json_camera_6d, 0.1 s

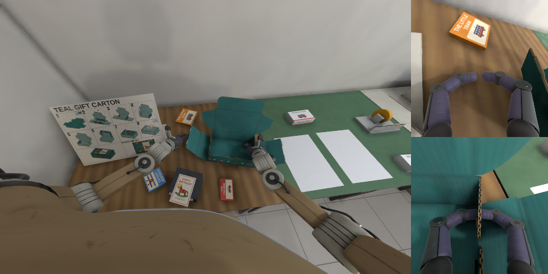R 257 42 753, 14 -26 95, 99 14 -10, 0, tips 0 -8 128, 0 6 130. L -125 -10 769, 28 -32 90, 93 -15 -34, 8, tips 0 13 130, 0 -12 131. Base. Head 14 55. Camera 658, 0 -57 -82
{"right": {"position": [0.257, 0.042, 0.753], "rotation": [0.107, -0.954, -0.279, 0.985, 0.140, -0.101], "gripper": 0.000, "thumb": [0.000, -0.008, 0.128], "index": [0.000, 0.006, 0.130]}, "left": {"position": [-0.125, -0.010, 0.769], "rotation": [-0.249, -0.935, -0.252, 0.927, -0.154, -0.343], "gripper": 0.008, "thumb": [0.000, 0.013, 0.130], "index": [0.000, -0.012, 0.131]}, "base": [0.000, 0.000, 0.000], "head": [0.245, 0.959]}

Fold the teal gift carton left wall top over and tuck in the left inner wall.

{"right": {"position": [0.256, 0.048, 0.760], "rotation": [0.100, -0.950, -0.296, 0.985, 0.136, -0.106], "gripper": 0.000, "thumb": [0.000, 0.004, 0.120], "index": [0.000, -0.016, 0.114]}, "left": {"position": [-0.102, 0.008, 0.768], "rotation": [-0.199, -0.947, -0.250, 0.943, -0.116, -0.312], "gripper": 0.013, "thumb": [0.000, 0.016, 0.130], "index": [0.000, -0.015, 0.131]}, "base": [0.000, 0.000, 0.000], "head": [0.244, 0.959]}
